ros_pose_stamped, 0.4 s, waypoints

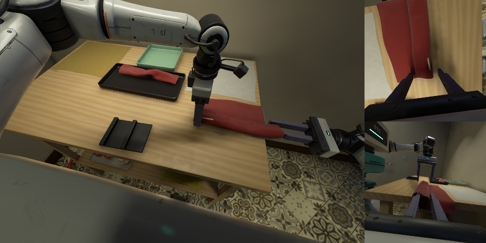R 477 -223 15, -1 100 0, 100 1 -1, 30. L 466 38 30, 0 0 -100, -100 -2 0, 83. Base. Head 14 54. Camera 140 18 423, 56 14 -81, 25 -97 0
right_pose: {position: {x: 0.4768, y: -0.2230, z: 0.0153}, orientation: {x: -0.501, y: -0.499, z: -0.495, w: 0.505}}
right_gripper: {position: 0.0304}
left_pose: {position: {x: 0.4658, y: 0.0377, z: 0.0302}, orientation: {x: 0.713, y: -0.702, z: 0.000, w: 0.002}}
left_gripper: {position: 0.0830}
base: {forward: 0.0000, left: 0.0000, turn_left: 0.000}
head: {pan: 0.251, tilt: 0.948}

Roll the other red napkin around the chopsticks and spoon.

right_pose: {position: {x: 0.4760, y: -0.2231, z: 0.0154}, orientation: {x: -0.501, y: -0.499, z: -0.495, w: 0.505}}
left_pose: {position: {x: 0.4697, y: 0.0387, z: 0.0162}, orientation: {x: 0.712, y: -0.702, z: 0.003, w: 0.001}}
left_gripper: {position: 0.0760}
base: {forward: 0.0001, left: 0.0000, turn_left: 0.001}
